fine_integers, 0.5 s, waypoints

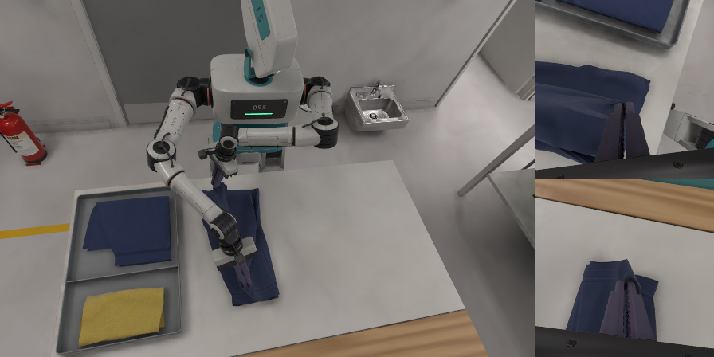R 690 -86 111, 39 26 -88, 22 -96 -18, 4. L 316 -169 144, 3 -20 -98, -88 -47 7, 4. Base. Camera 995 -176 1194, -54 16 -83, 13 99 11
68991,-8603,11092,-28308,-2625,-6242,411,31562,-16913,14362,25628,-15182,1941,427,0,0,0

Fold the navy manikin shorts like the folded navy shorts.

68948,-3882,14601,-28212,-2252,-6366,134,30988,-11222,19301,25997,-14630,1443,163,2,-2,-1
